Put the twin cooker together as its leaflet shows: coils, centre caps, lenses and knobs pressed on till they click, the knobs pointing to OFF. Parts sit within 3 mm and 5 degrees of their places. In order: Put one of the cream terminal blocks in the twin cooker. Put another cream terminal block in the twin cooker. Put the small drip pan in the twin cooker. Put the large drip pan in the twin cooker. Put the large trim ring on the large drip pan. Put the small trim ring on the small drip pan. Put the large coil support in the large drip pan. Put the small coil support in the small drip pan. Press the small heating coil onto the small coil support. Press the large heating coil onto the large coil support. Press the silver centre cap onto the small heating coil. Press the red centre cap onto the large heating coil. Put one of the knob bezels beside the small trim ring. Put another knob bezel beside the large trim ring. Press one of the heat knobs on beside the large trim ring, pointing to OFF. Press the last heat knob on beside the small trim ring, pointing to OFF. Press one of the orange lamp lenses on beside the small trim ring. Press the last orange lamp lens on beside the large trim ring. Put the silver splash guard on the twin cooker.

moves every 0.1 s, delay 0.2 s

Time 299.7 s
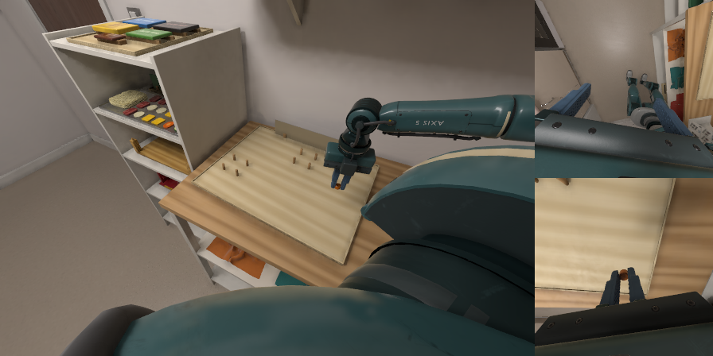C545 R555610348500600501597501474015e612529301 L394520251499600501582500557110e398484178 E466546

R554501485500501500500e509478461
R553501485500501500500
R553500485
R553500483500501499500
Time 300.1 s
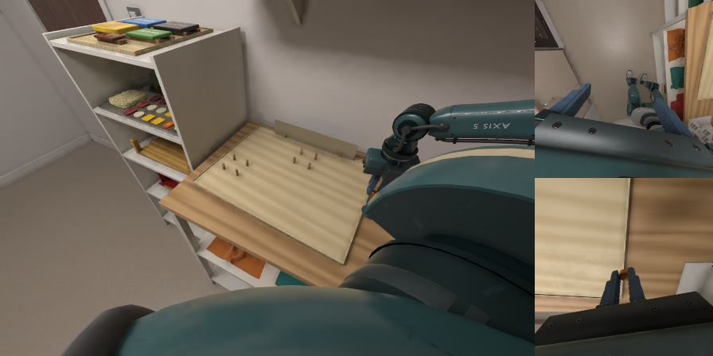C545 R578610341500600500596500473015e616520284 L394520251499600501582500557110e398484178 E466546

R552500482
R553500481500501500500e501494469
R552500481e501499472
R552500480e500499475
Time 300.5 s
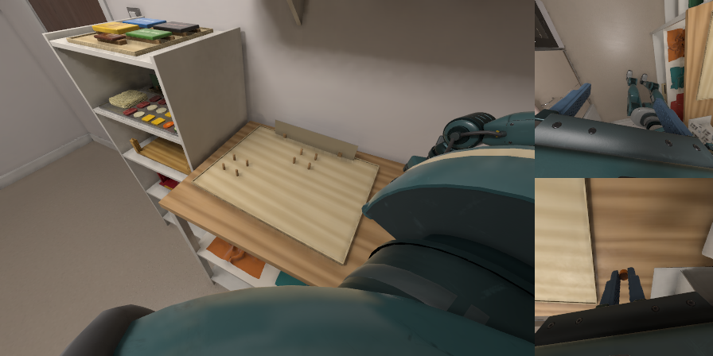C545 R601610333500600500596500472015e616515270 L394520251499600501582500557110e398484178 E466546

R552500480500501499500e499500478
R551500479e500504480
R550500478
R550500477500501500500
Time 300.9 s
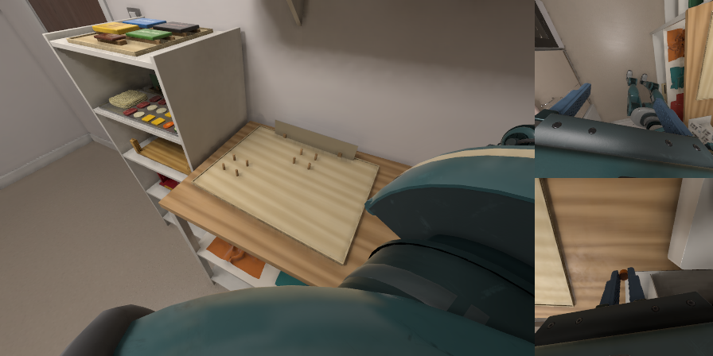C545 R626610323500600500596500470015e616515260 L394520251499600501582500557110e398484178 E466546

R550500476
R550500476e501512488
R550500476e502516491
R549500476500501499500
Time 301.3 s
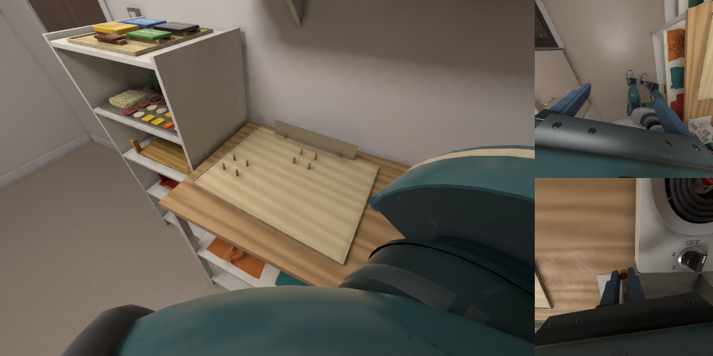C545 R648610313499600500595501470015e617519255 L394520251499600501582500557110e398484178 E466546

R550500476
R550500476
R549501477
R544504480
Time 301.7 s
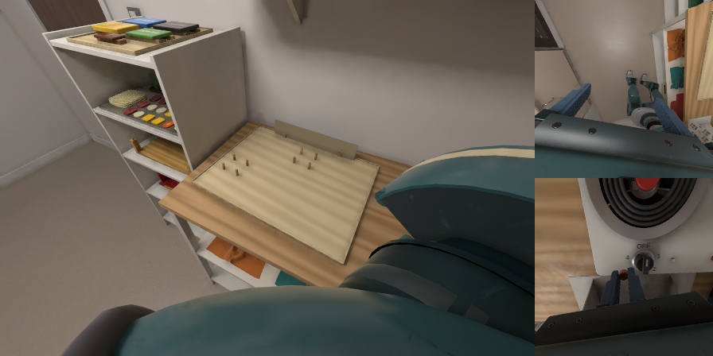C545 R666609304500600500595500469015e618527255 L394520251499600501582500557110e398484178 E466546

R536508484
R521512490
R508514497
R502510500
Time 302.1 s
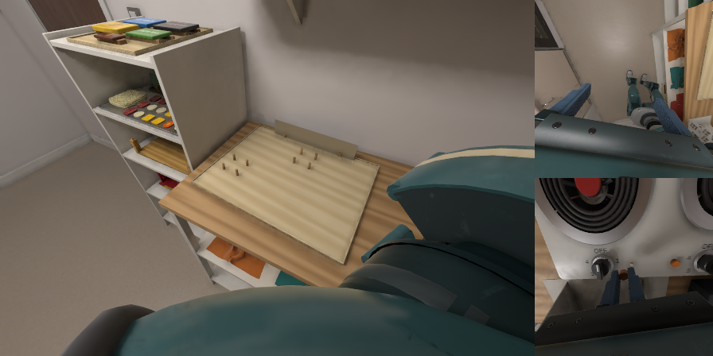C545 R683612295499600501595501469015e620537262 L394520251499600501582500557110e398484178 E466546

R500503501500501500500
R500500500500501500500
hold
hold
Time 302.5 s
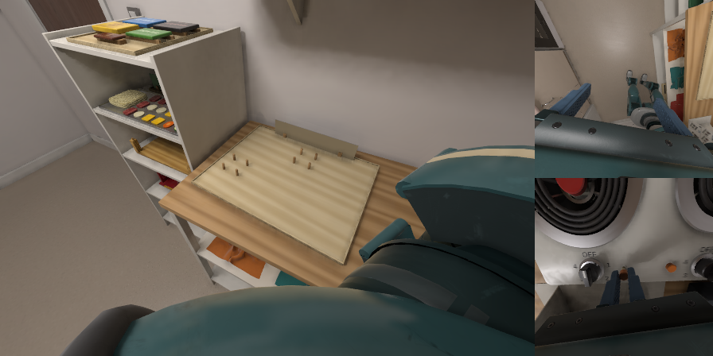C545 R684615295500600500595500468015e620538263 L394520251499600501582500557110e398484178 E466546

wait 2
R499504500
R499507499
R499508500
R500507500
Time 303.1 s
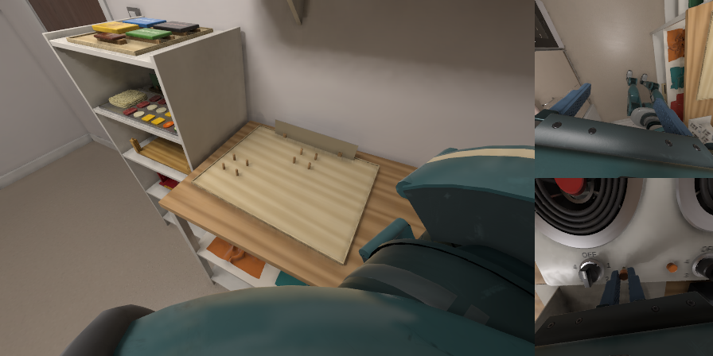C545 R684617295500600500595500468015e620539263 L394520251499600501582500557110e398484178 E466546

hold
hold
R500500500
hold
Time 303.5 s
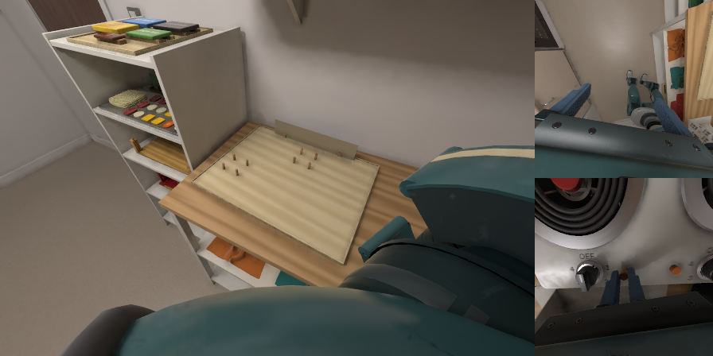C545 R684619295500600500595500468015e620540263 L394520251499600501582500557110e398484178 E466546

R500501500
R500503500
R501505500
R501505500
R500505500
R500506500
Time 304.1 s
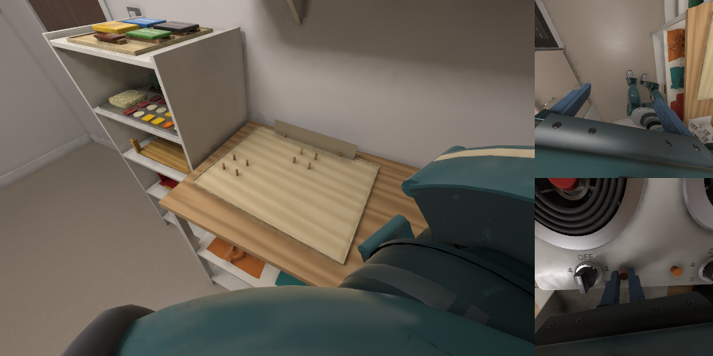C545 R684620295500600500595500468015e620542264 L394520251499600501582500557110e398484178 E466546

R500506500
R500507500
R501501500
hold
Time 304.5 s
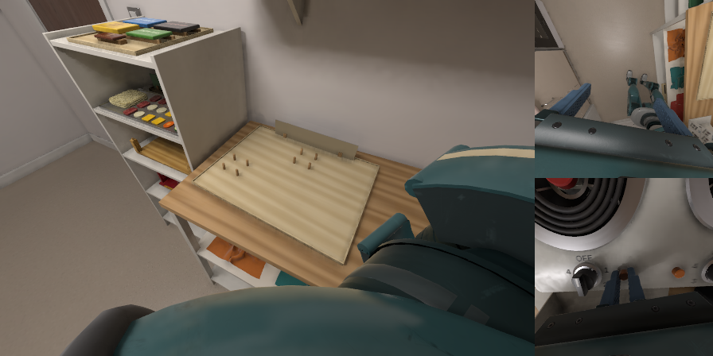C545 R685621295500600500595500468015e621543264 L394520251499600501582500557110e399484178 E466546

hold
hold
hold
hold
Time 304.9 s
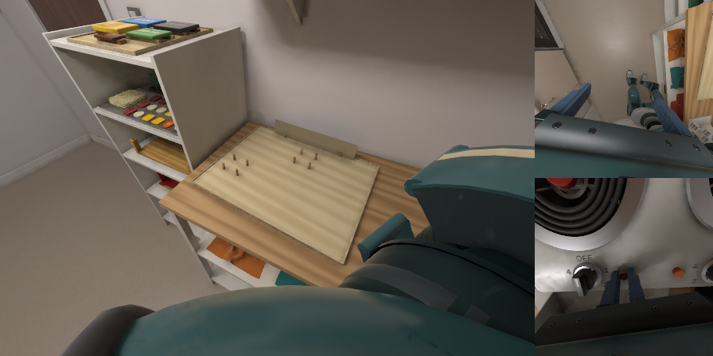C545 R684621295500600500595500468015e620543264 L394520251499600501582500557110e398484178 E466546

hold
hold
R500500500
hold
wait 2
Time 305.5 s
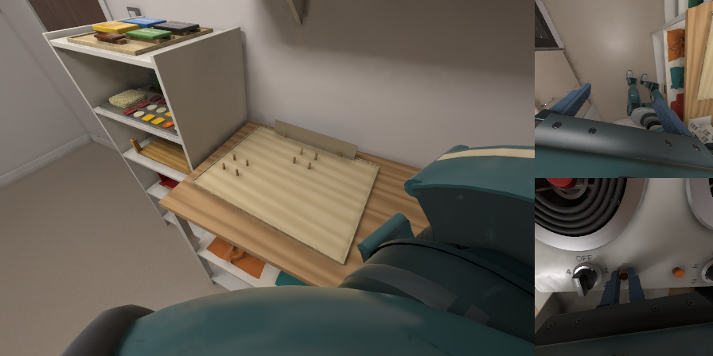C545 R684621295500600500595500468015e620542264 L394520251499600501582500557110e398484178 E466546

R500500500500500500515
R500500500500500500510
hold
hold
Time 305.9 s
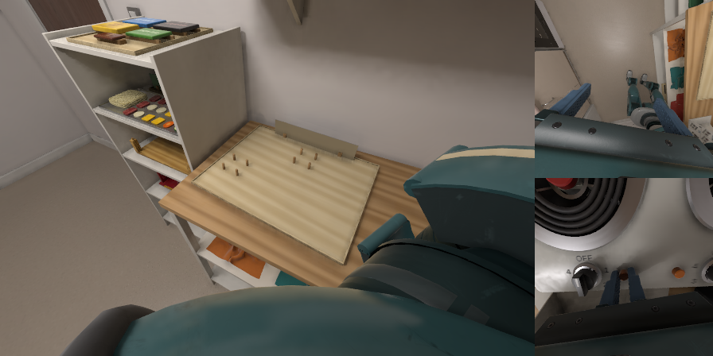C545 R684621295500600500595500468025e620542264 L394520251499600501582500557110e398484178 E466546

R500496500
R500488500
R500477500
R500466499
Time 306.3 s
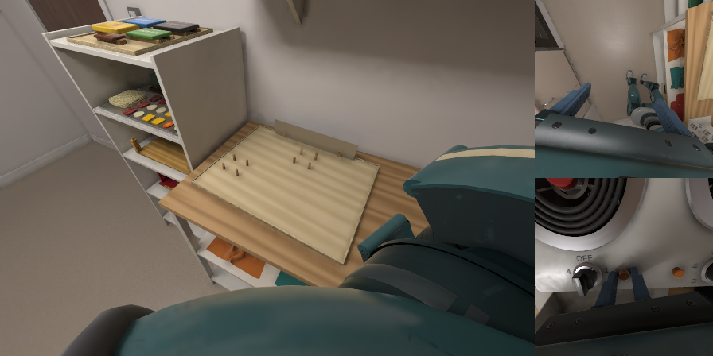C545 R684619295500600500595500468025e620541263 L394520251499600501582500557110e398484178 E466546

R500459499
R500458500
R500465500
R500477500
